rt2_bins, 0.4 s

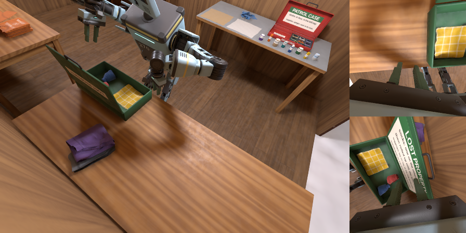R 511 -44 448, 40 0 -92, 91 -13 39, 32. L 412 300 237, 0 0 -100, -33 -94 0, 30. Base. Camera 959 709 941, -53 -25 -81, -56 82 11

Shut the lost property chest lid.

0 158 125 129 122 125 138 181 123 136 129 128 128 123 186 128 128 128
